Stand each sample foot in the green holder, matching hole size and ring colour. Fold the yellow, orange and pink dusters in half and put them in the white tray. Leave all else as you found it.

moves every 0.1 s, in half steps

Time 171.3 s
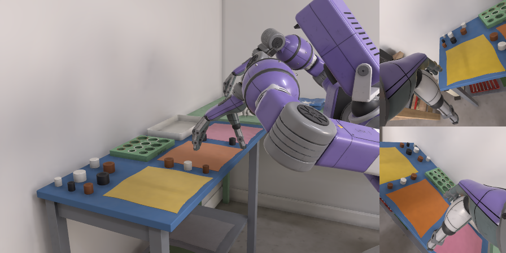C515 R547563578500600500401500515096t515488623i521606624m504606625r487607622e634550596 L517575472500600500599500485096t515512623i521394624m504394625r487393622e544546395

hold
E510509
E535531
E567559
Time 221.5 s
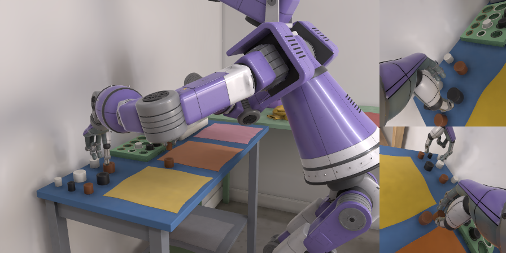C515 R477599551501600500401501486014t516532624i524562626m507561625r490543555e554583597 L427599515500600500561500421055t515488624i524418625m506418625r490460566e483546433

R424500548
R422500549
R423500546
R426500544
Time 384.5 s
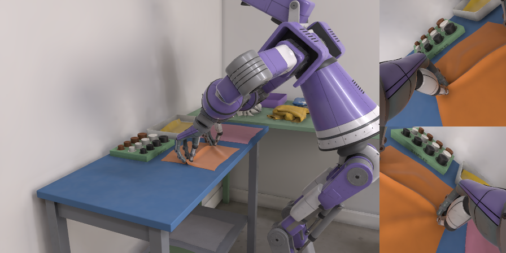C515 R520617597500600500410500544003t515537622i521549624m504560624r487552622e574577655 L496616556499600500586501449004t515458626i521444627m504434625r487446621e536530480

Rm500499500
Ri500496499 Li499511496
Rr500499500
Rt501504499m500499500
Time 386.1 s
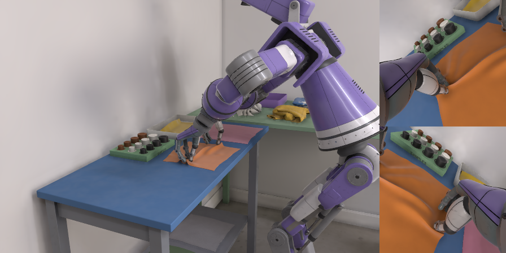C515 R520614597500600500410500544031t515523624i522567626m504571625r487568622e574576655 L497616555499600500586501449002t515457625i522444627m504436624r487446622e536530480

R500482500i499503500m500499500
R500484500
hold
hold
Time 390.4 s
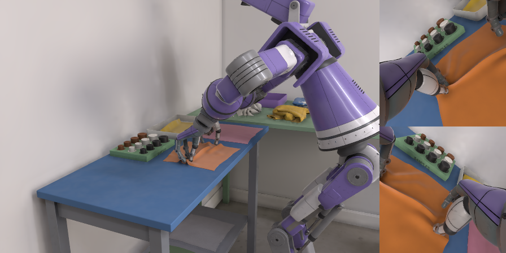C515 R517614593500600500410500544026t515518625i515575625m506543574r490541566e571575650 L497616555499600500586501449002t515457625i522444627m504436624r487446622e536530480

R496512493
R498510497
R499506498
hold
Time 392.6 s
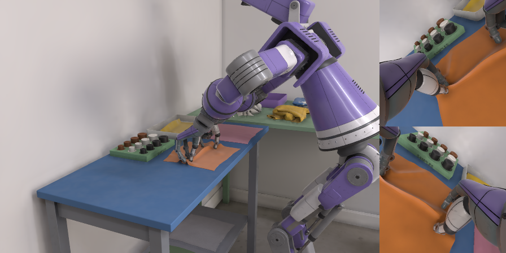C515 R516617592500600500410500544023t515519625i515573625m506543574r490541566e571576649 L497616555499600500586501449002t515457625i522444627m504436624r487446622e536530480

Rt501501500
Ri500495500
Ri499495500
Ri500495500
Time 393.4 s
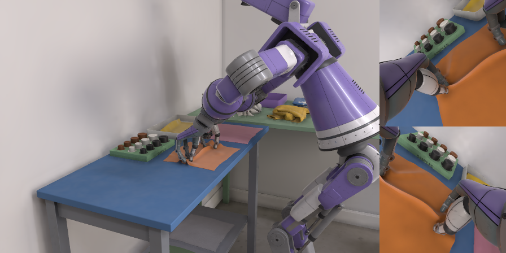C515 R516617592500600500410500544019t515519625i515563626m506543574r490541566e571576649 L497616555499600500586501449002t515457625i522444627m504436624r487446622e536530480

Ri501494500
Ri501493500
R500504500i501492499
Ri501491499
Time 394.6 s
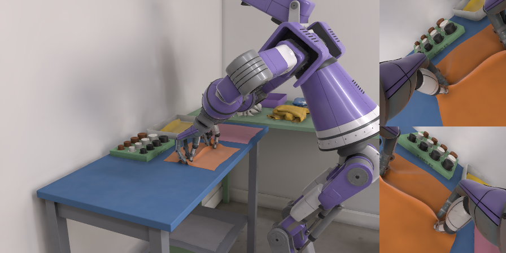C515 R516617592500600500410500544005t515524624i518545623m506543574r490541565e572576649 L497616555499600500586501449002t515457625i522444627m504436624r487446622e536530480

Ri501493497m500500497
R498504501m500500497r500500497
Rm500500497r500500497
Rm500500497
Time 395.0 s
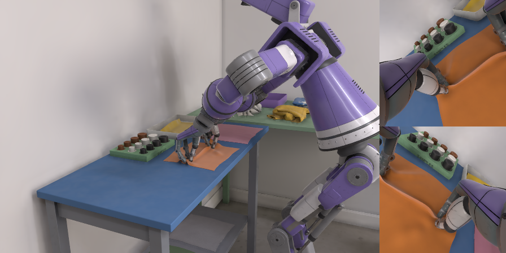C515 R516617592500600500410500544000t515528624i518543623m506543569r490541561e572576649 L497616555499600500586501449002t515457625i522444627m504436624r487446622e536530480

Rm500500497r500500497
Rm500500497
Rm500500497r500501497
Rm500500497
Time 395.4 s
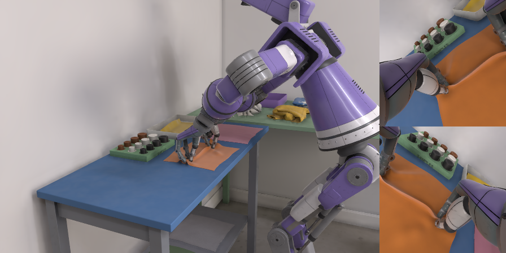C515 R516617592500600500410500544000t515528624i518543623m506543566r490541558e572576649 L497616555499600500586501449002t515457625i522444627m504436624r487446622e536530480

Rm500501498
Rm500501498r500501499
Rm500501499
Rr499501499
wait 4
Rt501513497i501492497 Lt501484494i499513495
Ri502491496 L498502501t501483494m501501500
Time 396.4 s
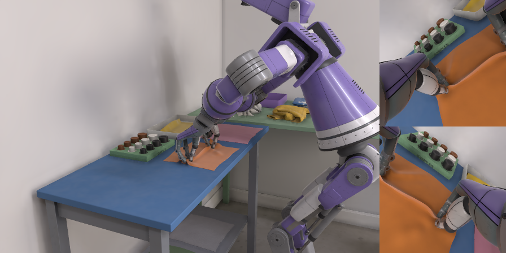C515 R516617592500600500410500544000t515529624i518543623m506545563r489543556e572576649 L497616555499600500586501449001t515456625i522444627m504436624r487446622e536530480

R498502501 Li498513495
R499500503t501516496i502490495 L498500501
hold
R500500500 L499500498
R500498500t501516496 L500498500
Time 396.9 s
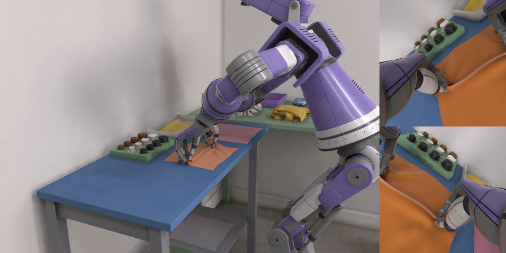C515 R516617592500600500410500544000t515530624i518544623m506545563r489543556e572576649 L497616555499600500586501449000t513454624i521443627m505437624r487446622e536530480

R500498500 L500498500
R500496500 L498496501
R500494500 L500496500
R502492499 L500494500
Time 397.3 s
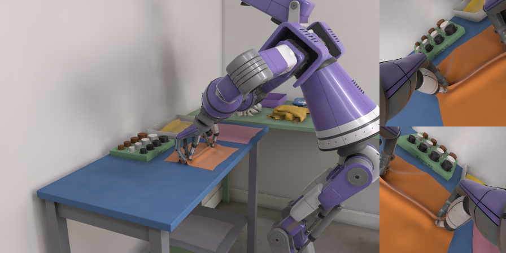C515 R516616592500600500410500544000t515531624i518544623m506545563r489543556e571576649 L497615555499600500586500449000t513454624i521443627m505437624r487446622e536530480

R502492499 L500494500
R502490499 L500492500
R502490499 L500490500
R502488499 L500490500
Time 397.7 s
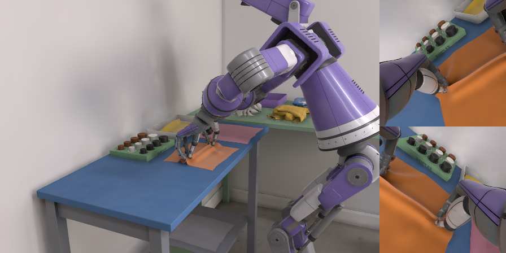C515 R516614592500600500410500544000t515531624i518544623m506545563r489543556e571575649 L497613555499600500586501449000t513453624i521444627m505437624r487446622e537529479

R500488500 L500490500
R500488500e492488502 L500488500
R500488500e489482504 L500486500t504485495i499516495m500502500r500502500
R500486500e487480506 L500486500
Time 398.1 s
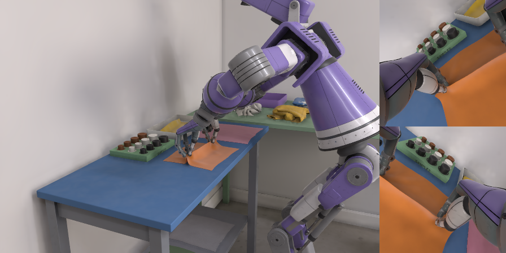C515 R517611592500600500410500544000t515531624i518544623m506545563r489543556e569573649 L497610555499600500586500449000t512453624i521444627m505438624r487447622e537527479

R500486500e487482506 L498486501
R500488500e492488502 L497488499t504484494m500501499r500501500
R500488500 L499488498
hold
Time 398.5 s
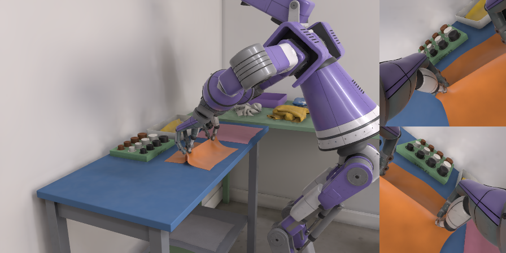C515 R516608592500600500410500544000t515531624i518544623m506545563r489543556e568570650 L496608555499600500586501449000t513453624i522445627m505439624r487449622e538526478

hold
hold
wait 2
R498490504e493488504 L499490503
R494482506e487478510 L496482505
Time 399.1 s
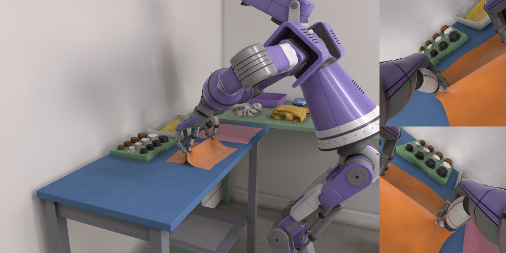C515 R516607592500600500410500544000t515531624i518544623m506545563r489543556e567569650 L496606556499600500586501449000t512453624i522445627m505439623r487449622e538526478

R491476508e484468512 L494476506
R492476510e483460515 L494474509
R491472512e483456518 L493472511
R490472515e487464517 L492472514
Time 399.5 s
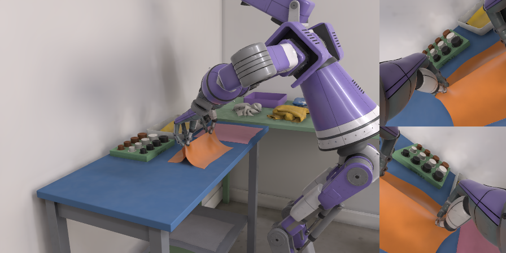C515 R514601594500600500410499544000t515531624i518544623m506545563r489543556e564562653 L495601558499600500586500449000t512453624i522445627m505439623r487449622e539525478

R488470519e490464518 L491472517
R487470522e492458521 L490470518
R487470524e495464522 L490470522
R488472526500498500500 L489472525500498500500
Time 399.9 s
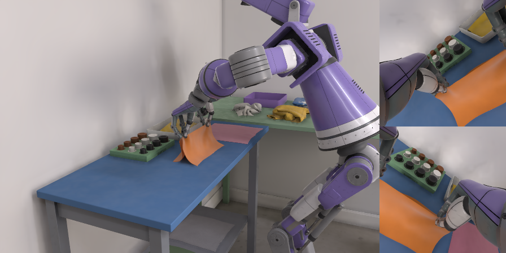C515 R511595599500600500410500544000t515531624i518544623m506545563r489543556e562554658 L493594562500600500586500449000t512453624i522445627m505439623r487449622e537526479

R485470530 L490472527
R485466533 L489468528
R486468534 L488468531
R486468534 L490468534
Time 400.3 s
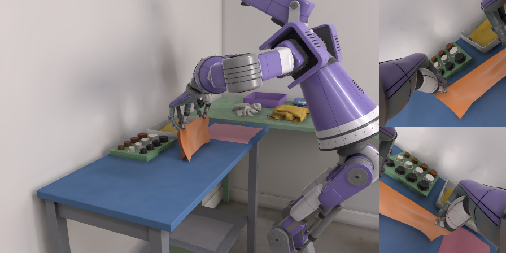C515 R508588606499600500410500544000t515531624i518544623m506545563r489543556e563550663 L491588568500600500586500449000t512453624i522445627m505439623r487449622e532530482

R489470539 L494470536
R493472542 L498472539
R497476546 L503478543
R502478550e521482539 L505480546
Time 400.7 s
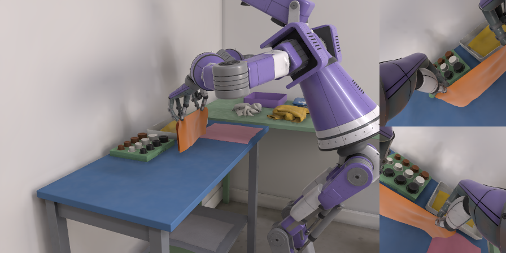C515 R507582615499600500410499544000t515531624i518544623m506545563r489543556e565547669 L490582577500600500586500449000t512453624i522445627m505439623r487449622e526535489

R503482552e525482541 L508482549500498500500
R503484552 L508482549
R505484551 L508484549
R505484551500498500500 L508484549
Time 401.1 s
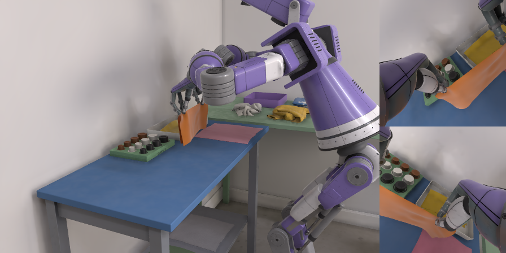C515 R508579626499600500410499544000t515531624i518544623m506545563r489543556e571544677 L492579588500600500587500450000t512453624i522445627m505439623r487449622e518541499

R506486552 L509486550
R509490553 L510490552
R510494552 L510494552e471512557
R510496552 L509496550e475510559
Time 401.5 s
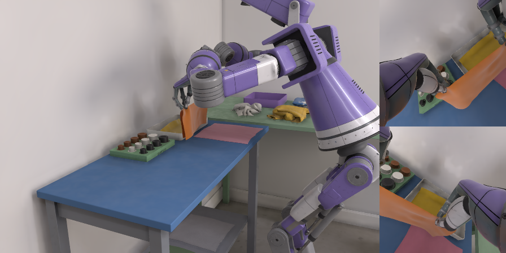C515 R510577638499600500410499543000t515531624i518544623m506545563r489543556e578543685 L494576599500600500587500450000t512453624i522445627m505439623r487449622e511545511

R509498550 L509498550500498500500e479512557
R508500551 L509500550e481512558
R509502550 L508502549e485510553
R509500550 L508502549
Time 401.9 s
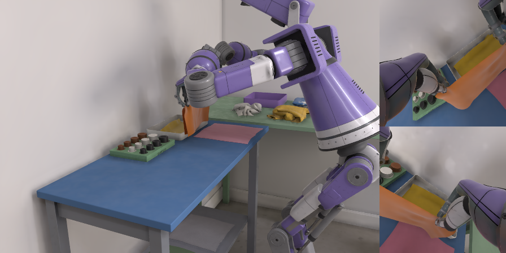C515 R511577649499600500410500543000t515531624i518544623m506545563r489543556e585543691 L496577610500600500587500451000t512453624i522445627m505439623r487449622e507547523

R508498549502498499500 L510500548
R507500547 L508500544
R505500546 L504500545
R501502544 L501500544
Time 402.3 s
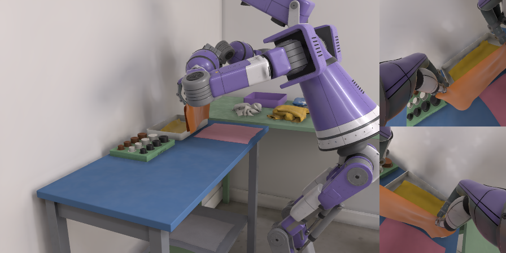C515 R513577659500600501409500542000t515531624i518544623m506545563r489543556e592542695 L497577620500600500587500451000t512453624i522445627m505439623r487449622e505549534

R493500542 L493500542
R487500536 L484500535
R479500531 L478500530500498500500
R476502526 L475502524
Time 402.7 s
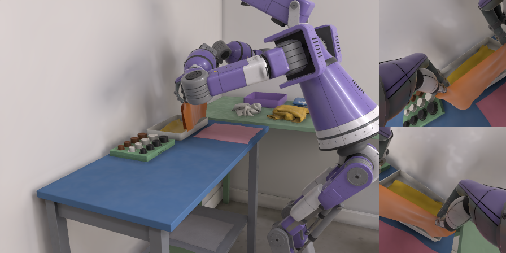C515 R509577666500600500409500542000t515531624i518544623m506545563r489543556e594542696 L494577627500600500587500452000t512453624i522445627m505439623r487449622e505549543

R476508522 L477508521
R480514517 L480514517
R488520512 L487520510
R498524504 L495524503
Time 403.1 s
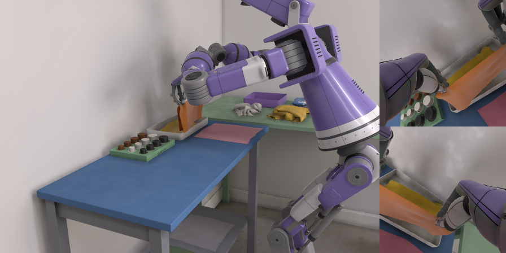C515 R506580669500600500409500542000t515531624i518544623m506545563r489543556e593543695 L490580630500600500588500452000t512453624i522445627m505439623r487449622e505550545

R502526499 L502526499e502506492
R502522499 L502522496
R502514499 L502512499
hold
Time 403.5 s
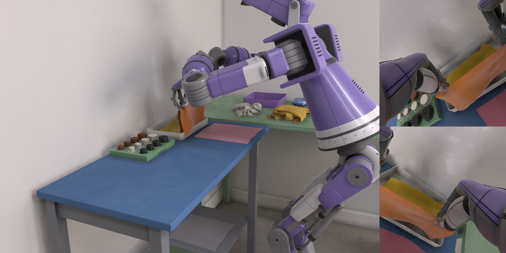C515 R506584669500600501409500542000t515531624i518544623m506545563r489543556e594545695 L491584630500600500588500452000t512453624i522445627m505439623r487449622e505551544

L500502500
hold
hold
hold
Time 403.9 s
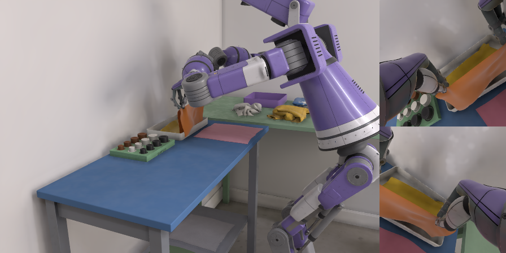C515 R506584669500600501409500542000t515531624i518544623m506545563r489543556e594545695 L491584630500600500588500452000t512453624i522445627m505439623r487449622e505552544

hold
hold
hold
hold
hold
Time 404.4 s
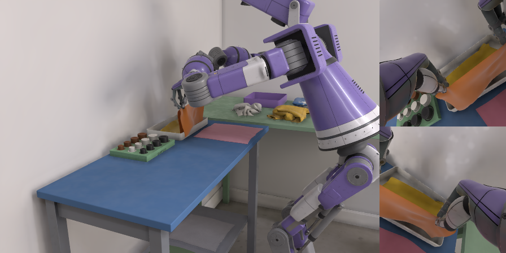C515 R506584669500600501409500542000t515531624i518544623m506545563r489543556e594545695 L491584630500600500588500452000t512453624i522445627m505439623r487449622e505552544

R498496501 L498496501
R497492502 L497490502
R495488503 L495488503
R495486503 L494486501
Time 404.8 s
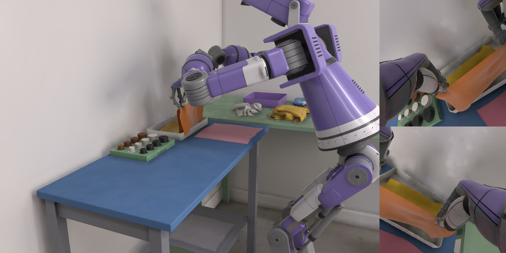C515 R505582669500600501409500542000t515531624i518544623m506545563r489543556e594545695 L490582631500600500588500452000t512453624i522445627m505439623r487449622e505551545

R495486503 L494484501
R493486504 L492484502
R490488506 L487490506
R486494508 L485496507
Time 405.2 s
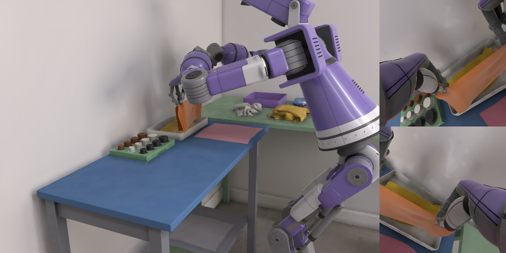C515 R503579670500600501409500542000t515531624i518544623m506545563r489543556e592543695 L488579631500600500588500452000t512453624i522445627m505439623r487449622e505549546

R486504508 L486504508
R490514506 L490512506
R495520503 L497520502
R500520500 L501520497
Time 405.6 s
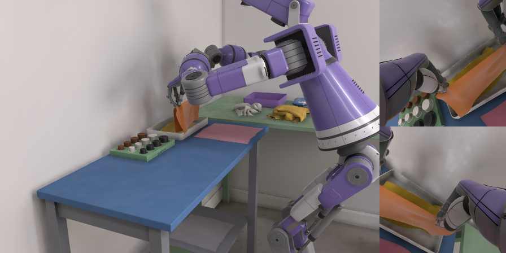C515 R501582671500600501409500542000t515531624i518544623m506545563r489543556e591544694 L486582632500600500588500452000t512453624i522445627m505439623r487449622e505550547

R505518497 L502520496
R508518498 L505516497
R508516498 L509514495
R510512497 L509512495
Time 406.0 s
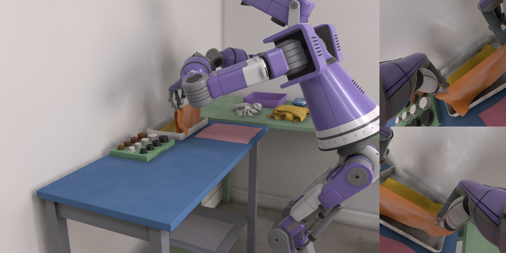C515 R503586671500600501409500542000t515531624i518544623m506545563r489543556e592546694 L488585632500600500588500452000t512453624i522445627m505439623r487449622e506552545

R510508497 L509510495
R508506498 L507508496
R503504498
hold
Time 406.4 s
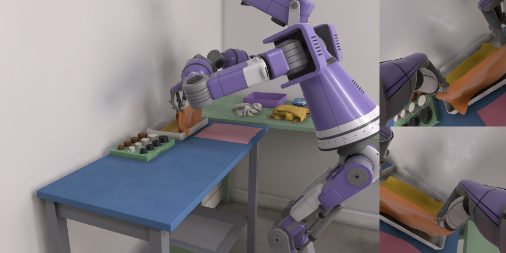C515 R504587670500600501409500542000t515531624i518544623m506545563r489543556e593547694 L489587631500600500588500452000t512453624i522445627m505439623r487449622e506553545

hold
hold
hold
hold
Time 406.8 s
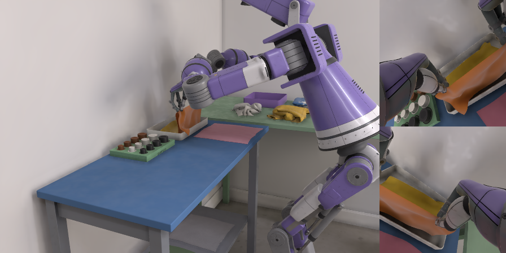C515 R504587670500600501409500542000t515531624i518544623m506545563r489543556e593547694 L489587631500600500588500452000t512453624i522445627m505439623r487449622e506553545

hold
hold
hold
R499494503 L500494500
R499486503 L498486501
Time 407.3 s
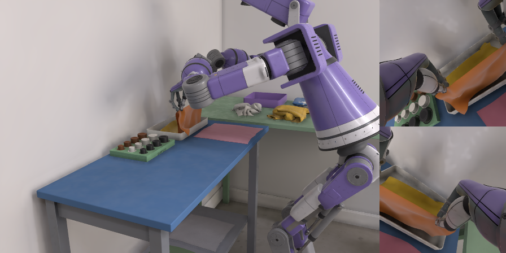C515 R504586670500600501409500542000t515531624i518544623m506545563r489543556e593547694 L489586631500600500588500452000t512453624i522445627m505439623r487449622e506553545

R497480502 L497480502
R497478502e495482503 L494478501
R495476503 L494476501e493482504
R493472504 L494472501
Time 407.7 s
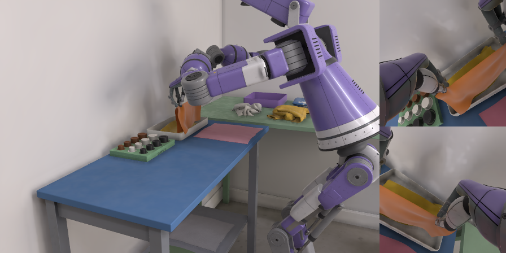C515 R503581671500600501409500542000t515531624i518544623m506545563r489543556e592544695 L488581632500600500588500452000t512453624i522445627m505439623r487449622e505551546

R492470502 L492470502
R495472503 L495472503
R497474502 L497474502
R497476502 L497476502
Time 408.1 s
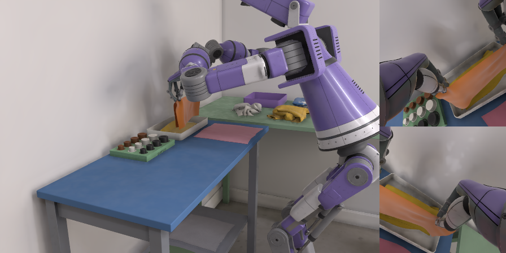C515 R502575671500600501409500542000t515531624i518544623m506545563r489543556e591541694 L487575632500600500588500452000t512453624i522445627m505439623r487449622e504548547

R497480502 L497480502
R498484501 L498484501
R500490500
hold
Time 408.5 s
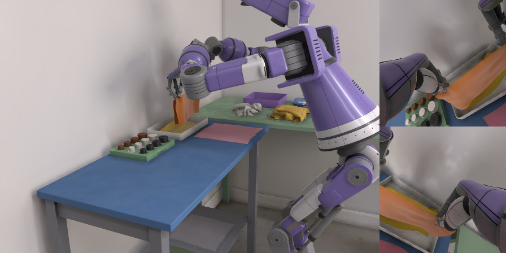C515 R501572671500600501409500542000t515531624i518544623m506545563r489543556e590540694 L486572632500600500588500452000t512453624i522445627m505439623r487449622e504546548

hold
hold
hold
hold
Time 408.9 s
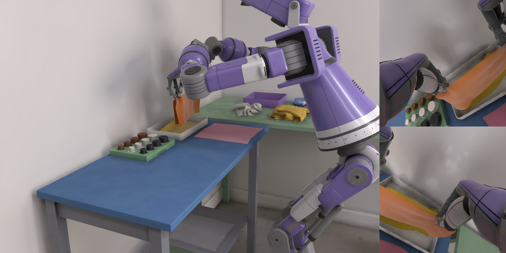C515 R501572671500600501409500542000t515531624i518544623m506545563r489543556e590540694 L486572632500600500588500452000t512453624i522445627m505439623r487449622e504546548

hold
hold
hold
L499498498
hold
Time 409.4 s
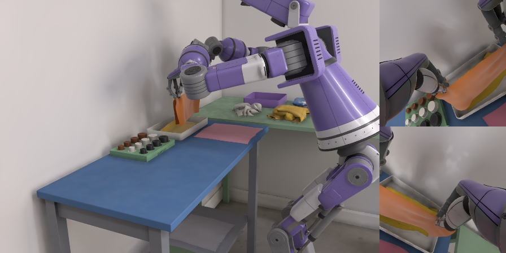C515 R501572671500600501409500542000t515531624i518544623m506545563r489543556e590540694 L486572632500600500588500452000t512453624i522445627m505439623r487449622e504546548

hold
L500500500
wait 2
R498506501 L498508501
R497514502 L497514502
R495520503 L494518501
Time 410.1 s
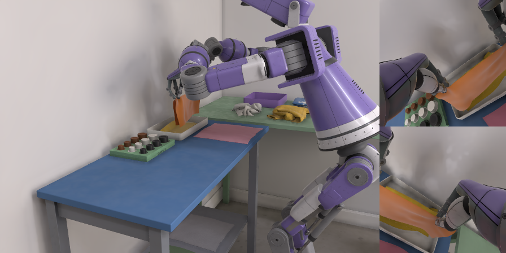C515 R501574671500600501409500542000t515531624i518544623m506545563r489543556e590540694 L486574633500600500588500452000t512453624i522445627m505439623r487449622e504547548

R495520503 L496520500
R497520502 L498520501
R499520503 L498520501
R501520502 L500520500
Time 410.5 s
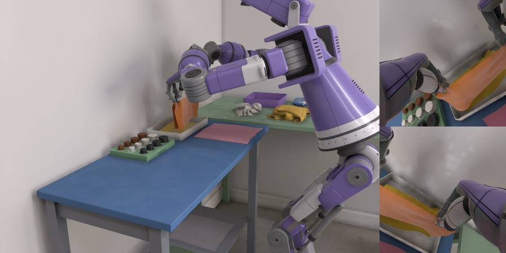C515 R500578672500600501409500542000t515531624i518544623m506545563r489543556e590543694 L485578633500600500588500452000t512453624i522445627m505439623r487449622e504549548

R503520501 L502522499
R505522497 L505522497
R507522496 L507522496
R510520497 L509520495
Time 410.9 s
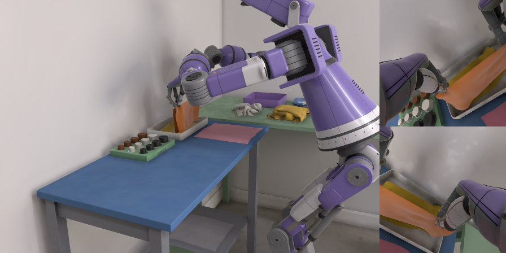C515 R501583671500600501409500542000t515531624i518544623m506545563r489543556e591545694 L486583632500600500588500452000t512453624i522445627m505439623r487449622e505551546

R511522496 L510522494
R505522497e507504503 L505522497e502504492
R498524501 L497524499
R491522505 L490522503
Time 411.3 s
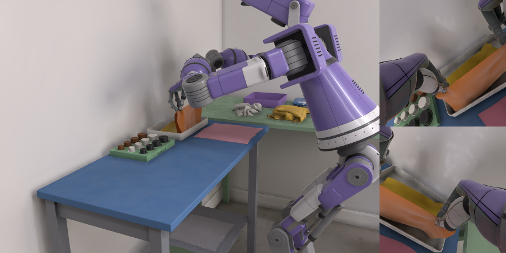C515 R502587671500600501409499542000t515531624i518544623m506545563r489543556e592547694 L487587632500600500588500452000t512453624i522445627m505439623r487449622e506553545

R486522508 L485522507
R485520509 L484520508
R482520509 L484520508
R483518510 L482518509
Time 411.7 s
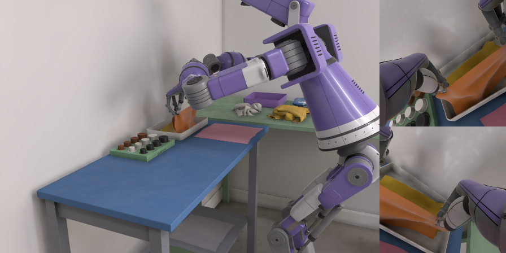C515 R499592672500600500409500542000t515531624i518544623m506545563r489543556e591549692 L484592634500600500588500452000t512453624i522445627m505439623r487449622e506554546

R483518510 L482518509
R483518510 L482520509
R482518509 L482518509
R482518509 L482518509
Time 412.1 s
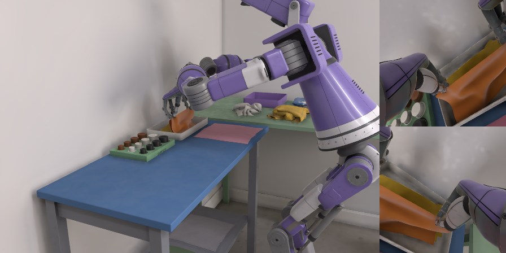C515 R495596674500600501409500542000t515531624i518544623m506545563r489543556e588550691 L480596636500600500588500452000t512453624i522445627m505439623r487449622e507556548

R484518508 L484520508
R485518509 L484518508
R483520510 L482518509
R482518509 L482518509
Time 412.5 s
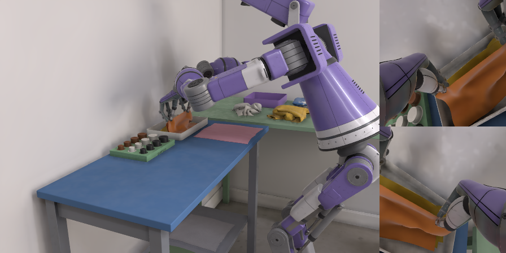C515 R491600676500600500409500542000t515531624i518544623m506545563r489543556e586552688 L476600637500600500588500452000t512453624i522446627m505439623r487449622e507557550

R485516509 L484518508
R485516509 L484516508
R485518509 L484516508
R484518508 L484516508
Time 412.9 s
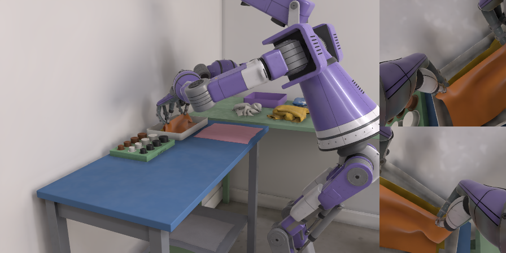C515 R488603678500600500409500542000t515531624i518544623m506545563r489543556e584553686 L473603639500600500588500452000t512453624i522446627m505439623r487449622e508558553

R484516508 L484518508
R485516509 L485516507
R486514508 L487514506
R487514506 L487514506
